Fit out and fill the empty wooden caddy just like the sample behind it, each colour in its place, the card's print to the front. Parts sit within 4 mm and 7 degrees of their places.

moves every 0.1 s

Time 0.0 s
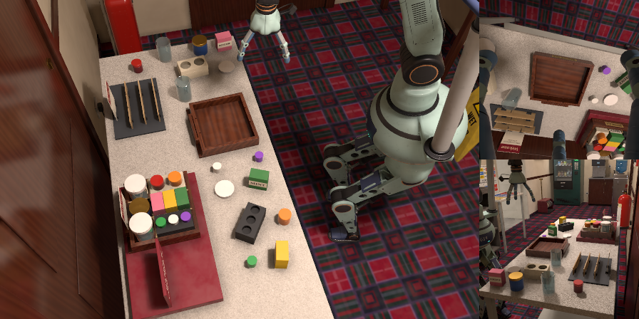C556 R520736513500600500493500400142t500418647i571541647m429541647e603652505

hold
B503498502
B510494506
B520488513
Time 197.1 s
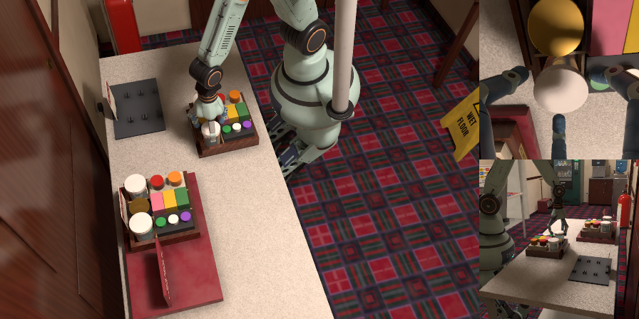C556 R476788477499600498594500467078t500453647i541524646m459523646e515656513

R497484501
R482479507500501500500
R465479514500502500500
R451485520500506500500
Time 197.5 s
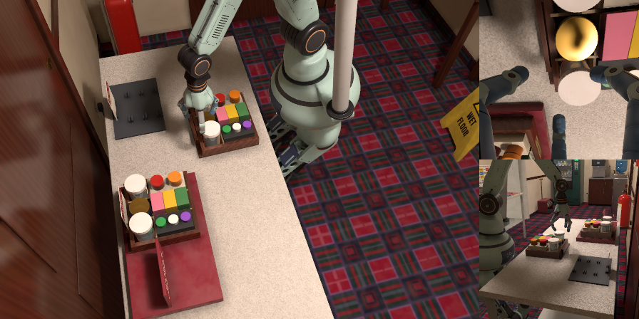C556 R469780481499600498594500466078t500453647i541524646m459523646e516654517

R444490523500509500500
R441493524501510500500
R441493524501511500500
R442493524501511500500
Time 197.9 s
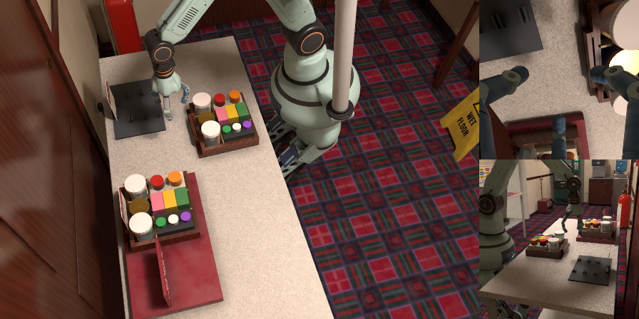C556 R441776493500600498587499450078t500453647i541524646m459523646e506659518

R441493524501511501500
R442494523501511501500
R441493524501511500500
R441493524501511500500
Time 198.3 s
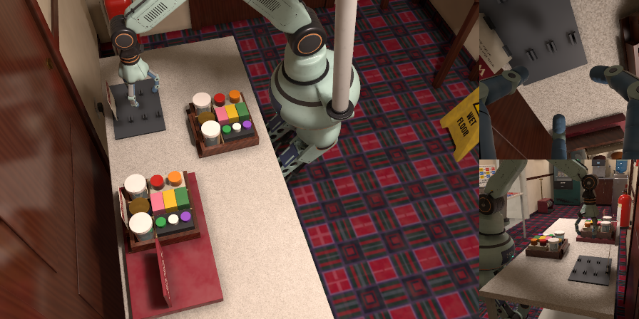C556 R415772504501600499577499437078t500453647i541524646m459523646e492668521

R442494524501511501500
R443494523500511501500
R445495522500509501500
R456502518501506501500
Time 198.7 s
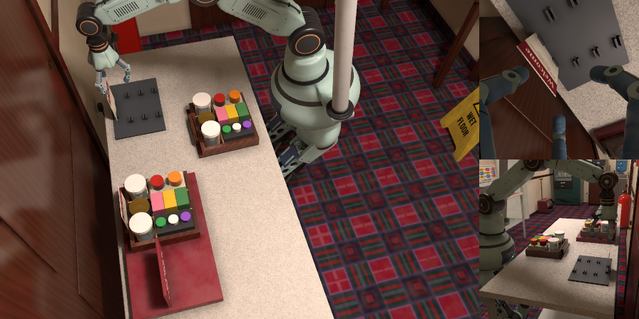C556 R391770514500600499567499426078t500453647i541524646m459523646e476685524

R471510512501503501500
R485513505
R495511501
R500506500
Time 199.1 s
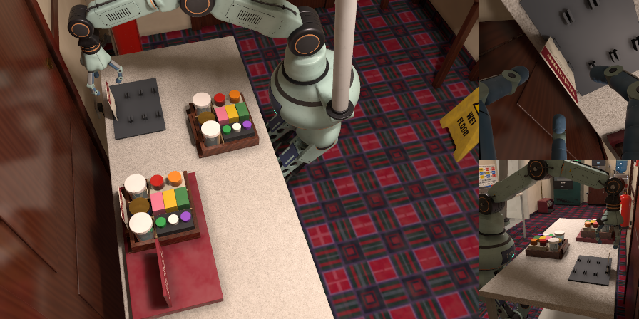C556 R386775517500600500566500425078t500453647i541524646m459523646e470694525

hold
hold
hold
R498507497500499500500t500512500i490494500m510494500
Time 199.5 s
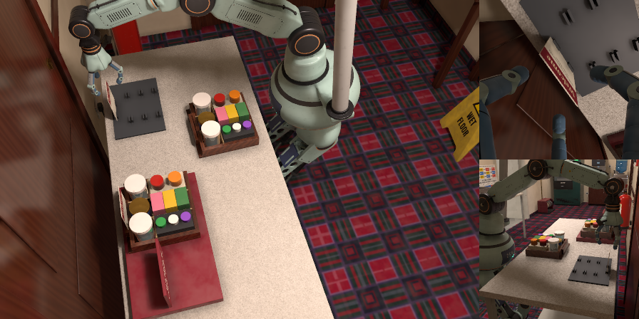C556 R386775516500600500566500425078t500453647i541524646m459523646e470694525

R496514496500497500500
R497521497t500512500i490494500m510494500
R500523499i490494500m510495500
R503524500t500505500i496498500m504498500
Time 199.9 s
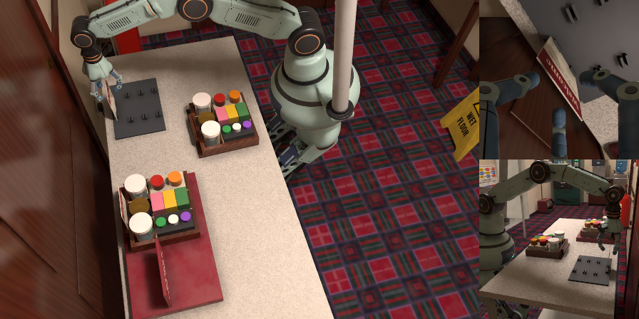C556 R385784515500600500568500427050t500466647i529516647m471516647e468698524

R503522500t500505500i496498500m504498500
R502516500t500503499i497499499m503498499
R501510501t500506499i492496498m508496498
Rt500502500i498499500m502499500
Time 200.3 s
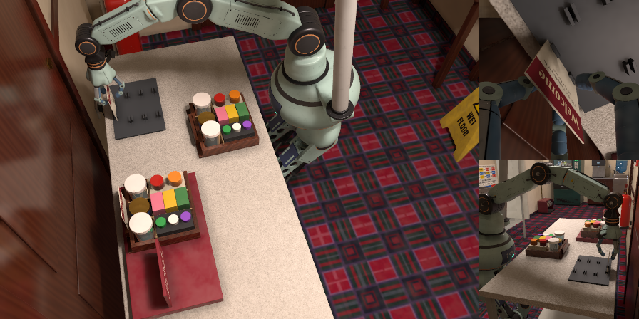C556 R386790516500600500568500427039t500472646i523514646m477514646e468700524

R500501500t500504499i496497499m504497499
Rt500498501i502501501m497501501
Ri502501501m498501501
Rt500503501i498499501m503499501
Rm503498500
Rt500505500i496497500m504498500
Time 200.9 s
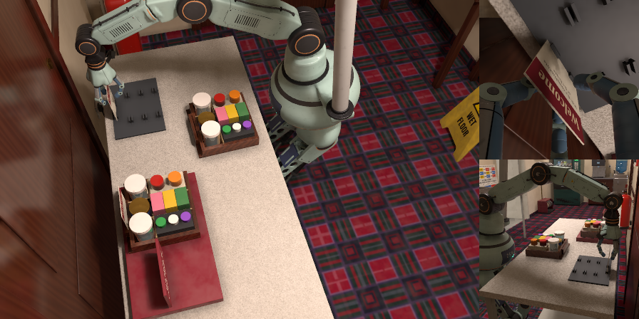C556 R386790516500600500568500427035t500475647i522513647m478513647e468700524

Rt500505500i496497500m504498500
Rt500505500i496497500m504498500
Rt500505500i496498500m504498500
Rt500505500i495498500m504497500
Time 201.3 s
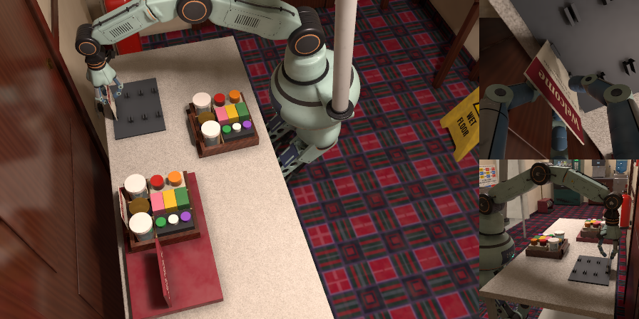C556 R386790516500600500568500427025t500480647i518510647m482510647e468700524

Rt500505500i495498500m504498500
Rt500505500i496498500m504498500
Rt500505500i495497500m505498500
Rt500505500i496497500m504497500
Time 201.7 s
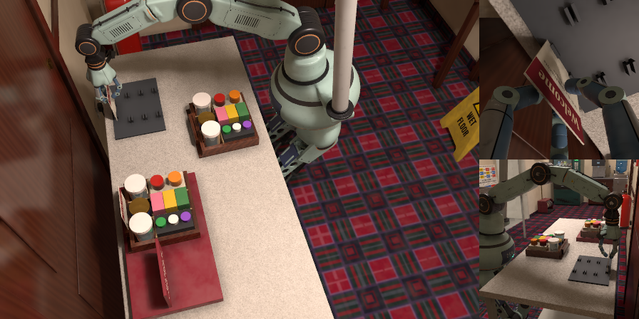C556 R386790516500600500568500427014t500486647i513508647m486508647e468700524

Rt500505500i495497500m504497500
Rt500505500i495497500m505497500
Rt500505500i495497500m505497500
Rt500506500i499500500m505497500
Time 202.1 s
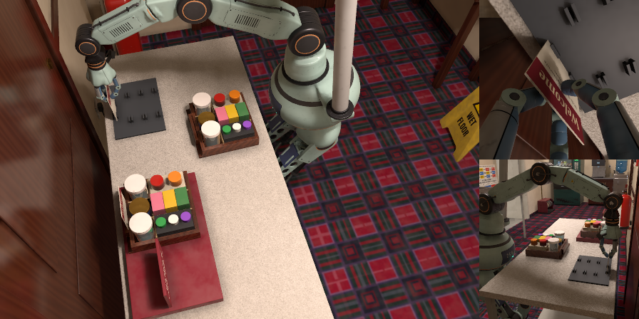C556 R386790516500600500568500427004t500491647i509505648m491505647e468700524

Rt500505499i500500499m505497500
Rt500507496i490494494m508496495
Rt500512492i482489489m514492489
Rt500516489i477486484m520488484
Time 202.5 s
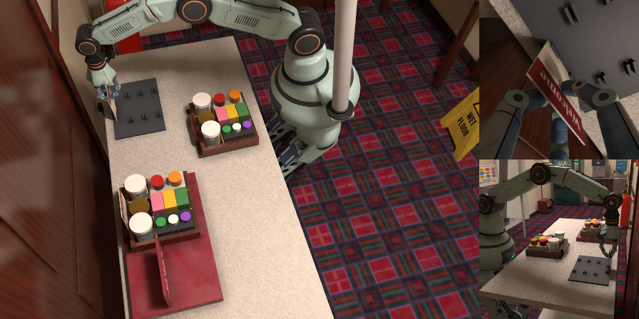C556 R386790516500600500568500427000t500494647i508505647m494504647e468700524

R500499500
R500494500m519489486
R502488500
R510482497499500500500
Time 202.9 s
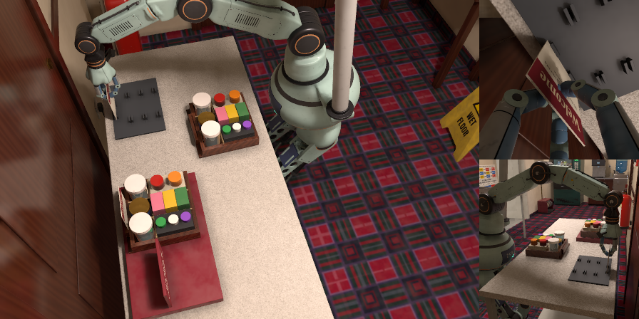C556 R386788516500600500568500427000t500494646i508505647m494503646e468698524

R521479494
R537480489498499500500
R550482485497499499500
R555483484497499499500
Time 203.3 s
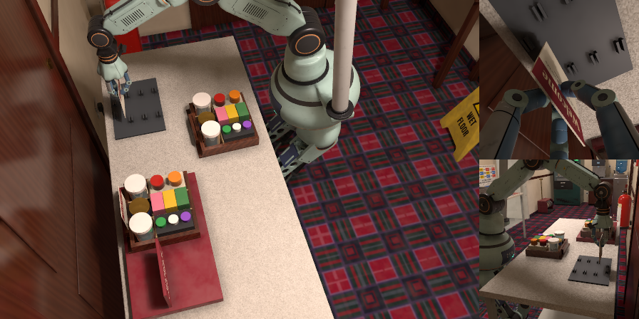C556 R398781512499600498569499427000t500494646i508505647m494503646e479681523

R556484484497499499500
R555484484496499499500
R556484484496499498500
R556484484496499498500
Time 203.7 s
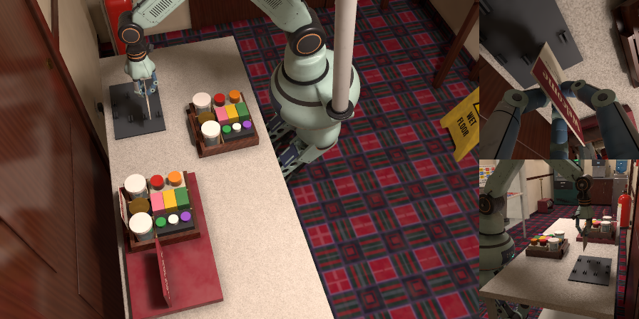C556 R425773503499600492570495429000t500494646i508505647m494503646e497664523

R555484484496499498500
R556484484496499499500
R554486485496499499500
R546498486
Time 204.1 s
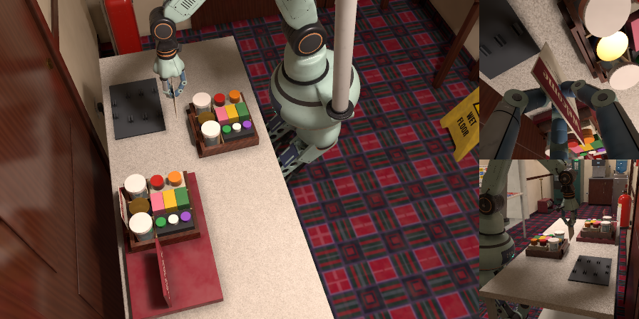C556 R447767497499599487571491430000t500494646i508505647m494503646e516653525

R535513489
R519525493499500499500
R506529498499500499500
R500522500
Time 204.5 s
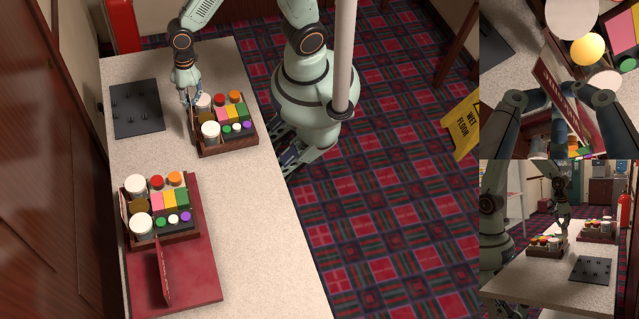C556 R459775492500599485571489430000t500494646i508505647m494503646e517653524

R500513500
R501506500
hold
hold
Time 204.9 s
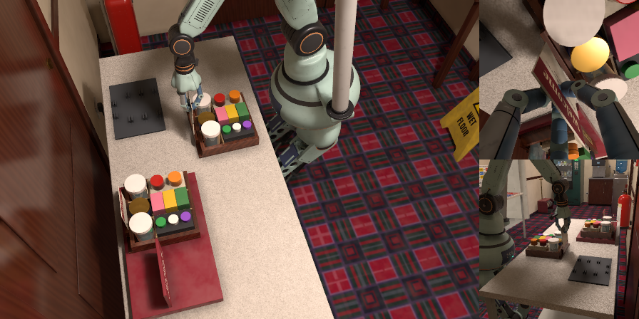C556 R459779493501599485571489430000t500494646i508505647m494503646e514654523

hold
R500500499501497497500
R500501499502495495500
R500503499
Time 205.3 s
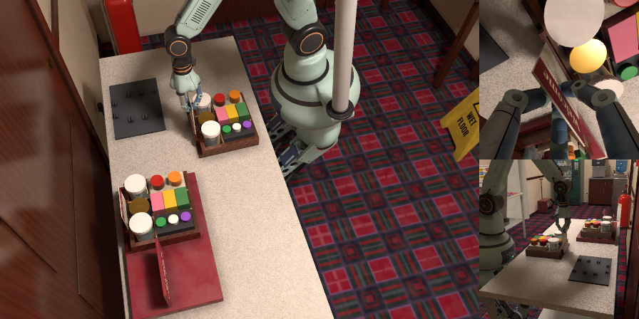C556 R459779492506599486573487433000t500494646i508505647m494503646e512655522

R501505499500499499500
R502505499
R502503497
R503502495
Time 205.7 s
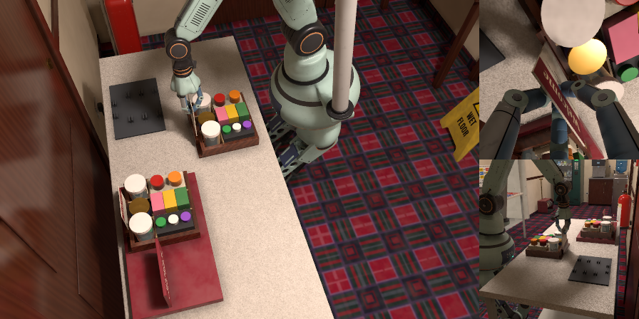C556 R460781491506599486573486433000t500494646i508505647m494503646e511655522

R504502494
R505501494
R505501494
R503501494
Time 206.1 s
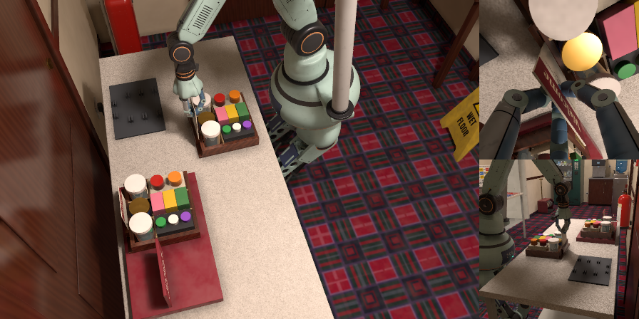C556 R462781489506599486573486433000t500494646i508505647m494503646e512655521

R501501493
R499500493
R498500494
R500501496
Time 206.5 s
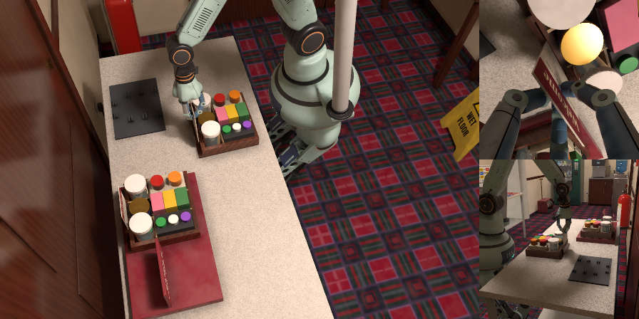C556 R462781486506599486573486433000t500494646i508505647m494503646e511656520

R501502499
R501501502
R500501504
R499501503
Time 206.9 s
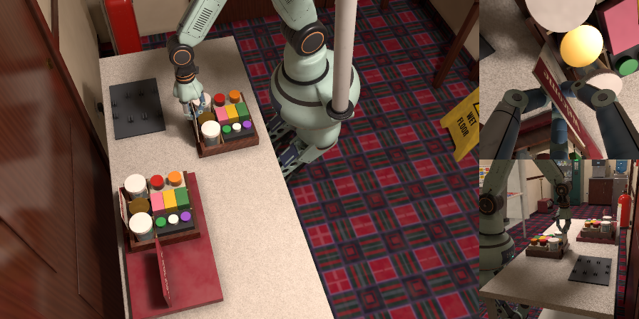C556 R462782487506599486573486433000t500494646i508505647m494503646e511656520

hold
hold
hold
R499500505501499500500
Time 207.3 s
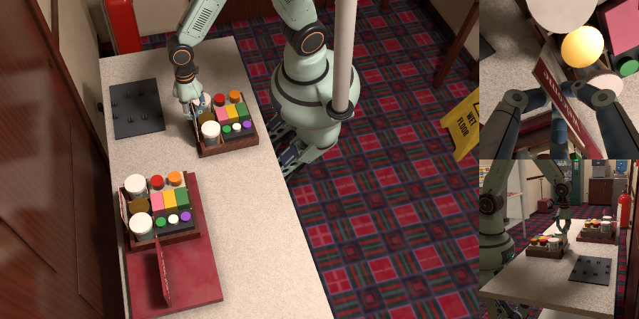C556 R462782487506599486573486433000t500494646i508505647m494503646e511656520

R498500509502498500500
R497500511502499500500
R497501510503500500500
R498501508503500501500
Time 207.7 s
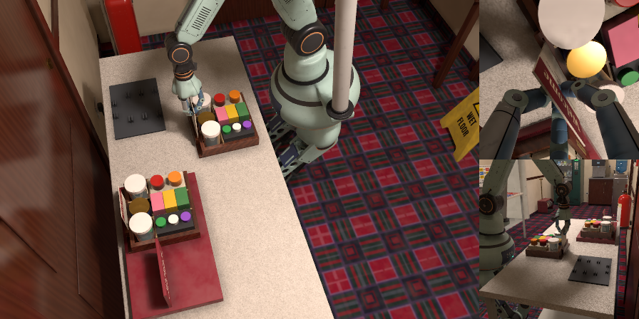C556 R461782492506599490574489434000t500494646i508505647m494503646e510656520

R498501506503500501500
R499501503503500501500
R500502499503500501500
R501502498503500501500
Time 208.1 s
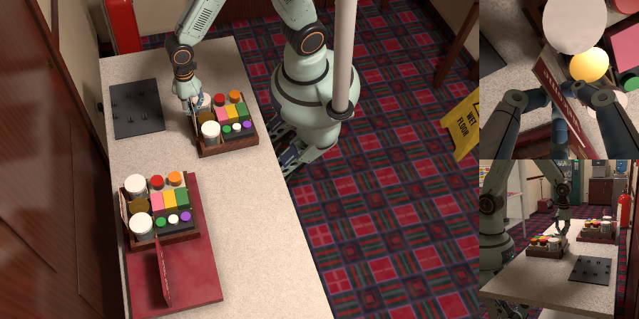C556 R461783492505600494574493434000t500494646i508505647m494503646e510656520

R501501499
R501501499502500500500
R500501498502500500500
R500502497502500501500
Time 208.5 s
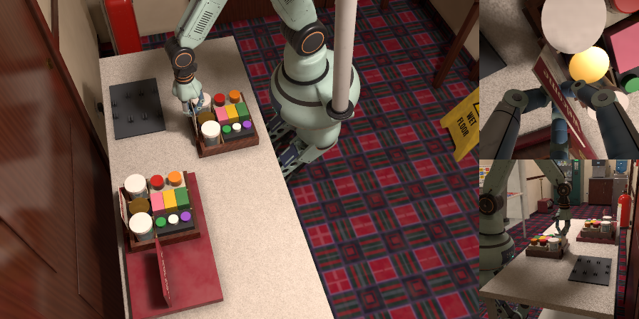C556 R461784492504600497574495433000t500494646i508505647m494503646e510656519

R501503497502500501500
R501503497502500501500
R501503497502500501500
hold
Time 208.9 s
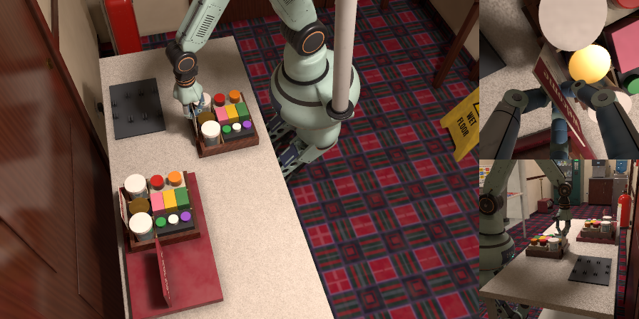C556 R461785491503600500575498433000t500494646i508505647m494503646e509657517

hold
hold
R500505499500500499500
R501510498
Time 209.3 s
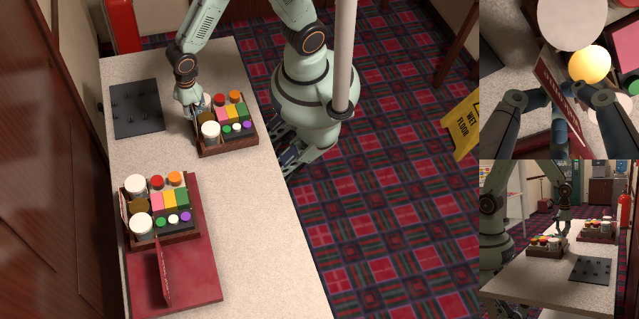C556 R461786490504600500575497433000t500494646i508505647m494503646e509658517

R501510498
R500507499
R500506500
R500505500
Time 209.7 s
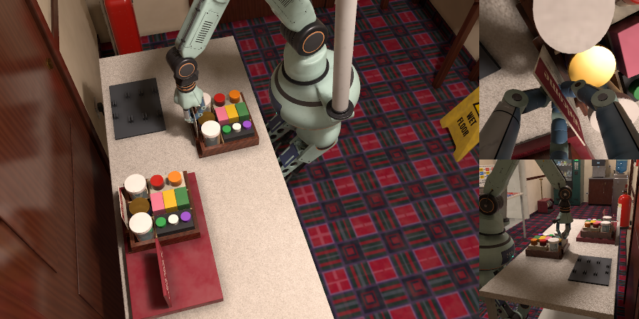C556 R461790490504600500574497433000t500494646i508505647m494503646e506659516

R500503500
R500502500
R500502500
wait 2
Rt500508496i489493494m510495494
Rt500500501i499500500m501500500
Rt500498500i502501500m498501500
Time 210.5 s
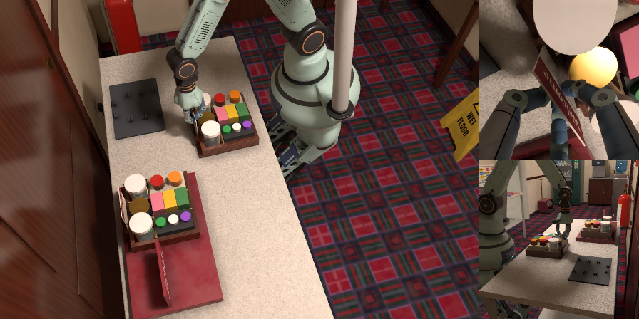C556 R461790490504600500575497433001t500493647i509506647m493503646e506659515

Rt500496500i503502500m497502500
Rt500490499i508505499m492505500
Rt500490500i509505499m492505500
Rt500492500i506503499
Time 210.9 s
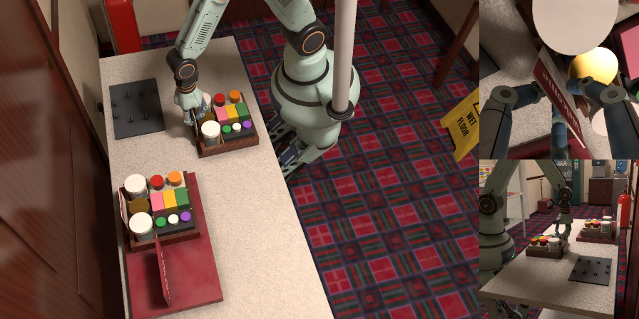C556 R461790490504600500574497433018t500484646i516510646m486508646e506660515

Ri502501500
hold
hold
R500496500
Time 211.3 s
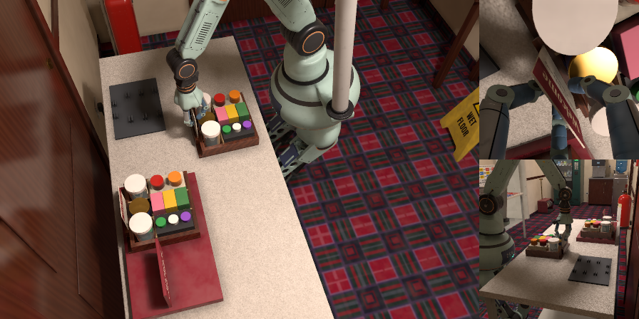C556 R461790490504600500574497433021t500481646i517510646m484509646e506660515

R500489500i500499500m499501500
R500476500
R500460500
R501449500500500501500
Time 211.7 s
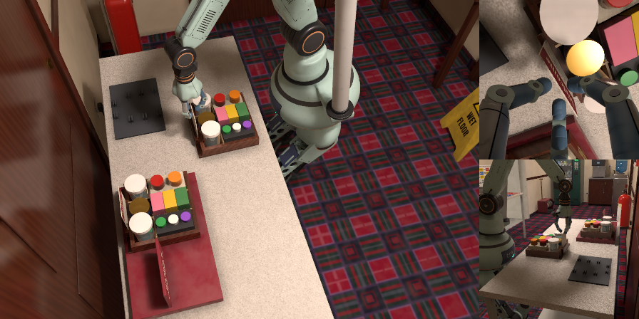C556 R461780490504600500574497433022t500481646i517509646m483510646e512655519

R504449501500500502500
R505458502500500502500
R503472502500499502500
R501485501
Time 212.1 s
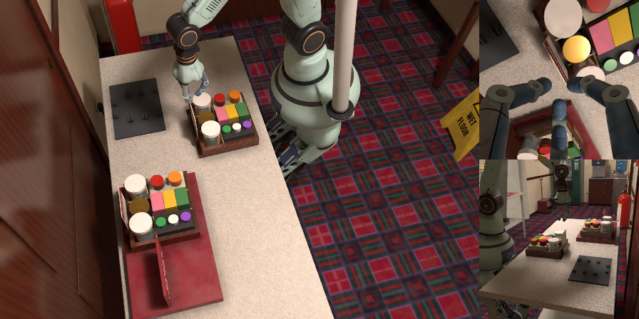C556 R463761491500600500575500434022t500481646i517509646m483510646e525649525

R500494500500500500500
hold
hold
hold
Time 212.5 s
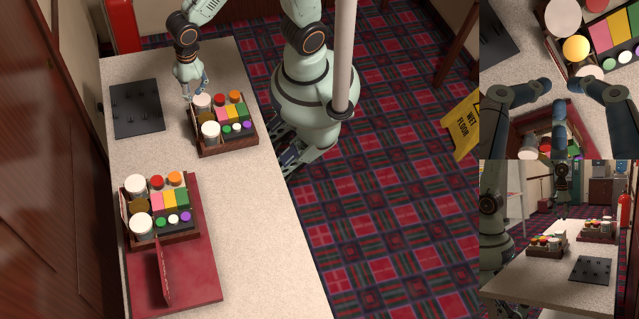C556 R463760491500600500575500434022t500481646i517509646m483510646e526649525

hold
hold
hold
hold
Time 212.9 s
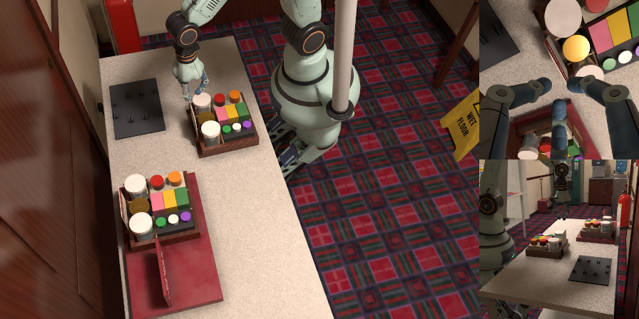C556 R463760491500600500575500434022t500481646i517509646m483510646e526649525

done
